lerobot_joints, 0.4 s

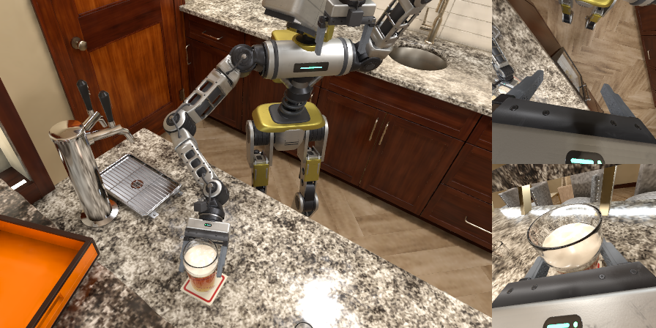R joints 43 50 -49 81 -4 -41 -107, 660 -415 89, 91 -29 -30, -30 -95 0, 82. L joints 156 9 -104 76 -27 104 -112, 289 -2 466, 0 0 -100, 0 100 0, 110. Torso joints 472. Camera 1110 -411 881, -70 15 -69, 17 98 4
{"right_j1.pos": 42.7, "right_j2.pos": 50.3, "right_j3.pos": -48.7, "right_j4.pos": 81.2, "right_j5.pos": -3.5, "right_j6.pos": -40.5, "right_j7.pos": -107.4, "right_grip.pos": 75, "left_j1.pos": 155.8, "left_j2.pos": 8.9, "left_j3.pos": -103.8, "left_j4.pos": 76.3, "left_j5.pos": -26.5, "left_j6.pos": 104.4, "left_j7.pos": -112.4, "left_grip.pos": 100, "t1.pos": 472.2}

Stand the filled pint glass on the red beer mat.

{"right_j1.pos": 42.4, "right_j2.pos": 50.6, "right_j3.pos": -48.6, "right_j4.pos": 82.1, "right_j5.pos": -3.7, "right_j6.pos": -41.0, "right_j7.pos": -107.1, "right_grip.pos": 100, "left_j1.pos": 155.8, "left_j2.pos": 8.9, "left_j3.pos": -103.8, "left_j4.pos": 76.3, "left_j5.pos": -26.5, "left_j6.pos": 104.4, "left_j7.pos": -112.4, "left_grip.pos": 100, "t1.pos": 472.2}
